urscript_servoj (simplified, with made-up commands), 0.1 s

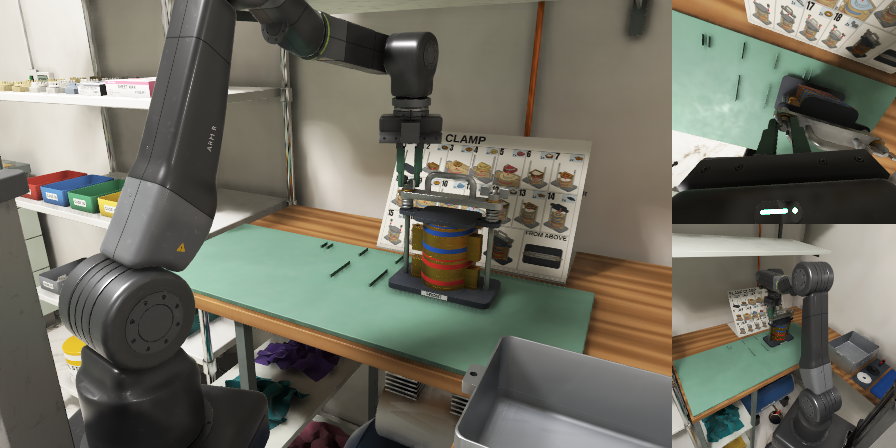R joints 27 33 67 0 80 -30, 512 -304 217, 0 0 -100, 5 -100 0, 18. Torso joints 482. Base. Camera -401 -358 448, 92 20 -33, 20 -98 -2
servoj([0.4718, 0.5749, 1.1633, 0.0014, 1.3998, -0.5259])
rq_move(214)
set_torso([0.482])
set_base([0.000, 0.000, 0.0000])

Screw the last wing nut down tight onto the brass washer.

servoj([0.4701, 0.5758, 1.1696, 0.0004, 1.3933, -0.0356])
rq_move(255)
